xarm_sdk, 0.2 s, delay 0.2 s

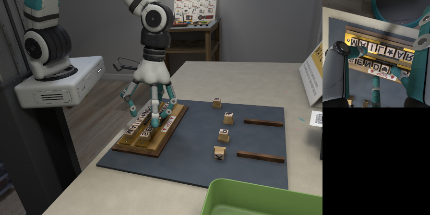R 400 -179 73, -20 -13 -97, 82 52 -24, 69, tips 0 -42 145, 113 -37 129, 25 34 145, -25 35 145, -113 -36 129. Base. Camera 523 -822 408, -12 89 -45, 99 8 -10
arm.set_servo_cartesian([400.5, -179.4, 73.5, -166.3, 0.2, 122.3])
arm.set_gripper_position(372)
arm.move_thumb(0.0, -42.2, 144.9)
arm.move_index(112.9, -36.8, 129.1)
arm.move_middle(25.2, 34.4, 144.7)
arm.move_ring(-25.3, 34.6, 145.2)
arm.move_little(-113.0, -36.4, 128.9)
base.move(0.0, 0.0, 0.0)

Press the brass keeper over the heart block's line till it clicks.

arm.set_servo_cartesian([397.7, -180.6, 64.6, -166.3, 0.1, 126.2])
arm.set_gripper_position(369)
arm.move_thumb(0.0, -42.3, 144.9)
arm.move_index(112.8, -36.8, 129.2)
arm.move_middle(25.2, 34.2, 144.8)
arm.move_ring(-25.3, 34.4, 145.3)
arm.move_little(-112.2, -36.3, 129.3)
